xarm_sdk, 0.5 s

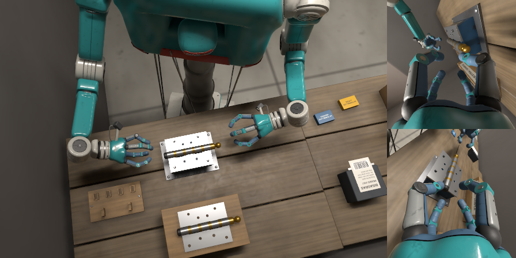R 402 -111 993, -24 88 -40, 96 28 3, 41, tips 0 -27 123, 28 0 123, 0 27 123, -28 0 123. L 292 168 991, 36 -88 -32, -39 17 -90, 41, tips 0 27 123, 27 0 123, 0 -27 123, -27 0 123. Base. Camera 618 85 1943, -32 -6 -95, -17 99 0
right.set_servo_cartesian([402.5, -111.4, 993.1, 176.0, -66.4, 109.6])
right.set_gripper_position(279)
right.move_thumb(0.0, -27.4, 122.9)
right.move_index(27.8, 0.0, 122.7)
right.move_middle(0.0, 27.3, 122.8)
right.move_ring(-27.9, 0.0, 122.9)
left.set_servo_cartesian([292.1, 168.5, 991.4, -109.4, -16.4, -152.3])
left.set_gripper_position(277)
left.move_thumb(0.0, 27.3, 122.8)
left.move_index(27.3, 0.0, 122.8)
left.move_middle(0.0, -27.2, 123.0)
left.move_ring(-27.2, 0.0, 122.6)
base.move(0.0, 0.0, 0.0)

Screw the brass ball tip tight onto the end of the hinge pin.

right.set_servo_cartesian([401.0, -120.8, 1017.1, 175.7, -59.5, 109.8])
right.set_gripper_position(280)
right.move_thumb(0.0, -27.0, 122.9)
right.move_index(27.9, 0.0, 122.7)
right.move_middle(0.0, 27.0, 122.9)
right.move_ring(-28.4, 0.0, 122.7)
left.set_servo_cartesian([284.4, 175.6, 1015.2, -116.5, -15.6, -150.3])
left.move_thumb(0.0, 27.5, 122.6)
left.move_index(27.6, 0.0, 122.9)
left.move_middle(0.0, -27.4, 122.5)
left.move_ring(-28.0, 0.0, 122.5)
